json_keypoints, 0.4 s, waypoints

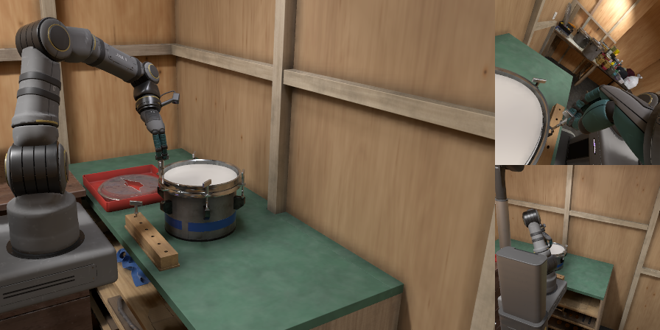R 371 136 233, 7 -8 -99, -31 -95 5, 2, tips 13 32 104, 20 47 105, 6 46 105. Base. Camera -92 -998 618, 51 80 -32, 85 -53 2
{"arm": {"points": [363.2, 145.8, 352.4, 374.5, 146.8, 232.4, 367.7, 126.2, 233.6], "thumb": [13.2, 32.2, 104.2], "index": [20.1, 47.1, 105.1], "middle": [5.7, 45.9, 105.1]}, "base": [0.0, 0.0, 0.000]}

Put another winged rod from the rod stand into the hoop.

{"arm": {"points": [364.3, 144.0, 337.3, 374.6, 145.8, 217.3, 368.4, 126.9, 218.2], "thumb": [13.8, 42.7, 100.6], "index": [19.3, 43.4, 104.1], "middle": [5.2, 41.6, 103.0]}}
